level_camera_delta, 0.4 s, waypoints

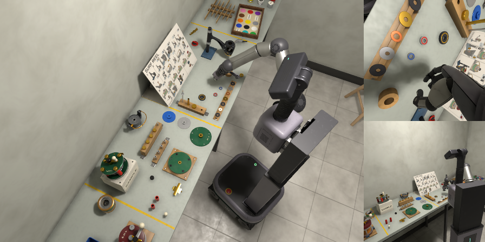R 244 1443 1161, 28 69 67, -77 58 -27, 12, tips 14 22 91, 15 57 92, 6 37 61, -8 34 55. Base. Camera 1515, 0 87 50, 100 0 0

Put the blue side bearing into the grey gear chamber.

R502524466447495520507t500496499i499505500m500500501r500500501 B500500500
